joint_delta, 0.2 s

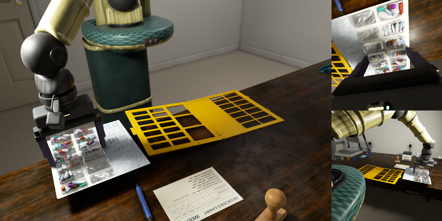R joints 20 64 -30 77 38 50 121, 538 -346 53, 0 4 -100, -5 -100 -4, 103. Torso joints 657. Camera 1031 -393 403, -75 43 -50, 52 85 -5

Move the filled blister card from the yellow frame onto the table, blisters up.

R504521508496509481497498
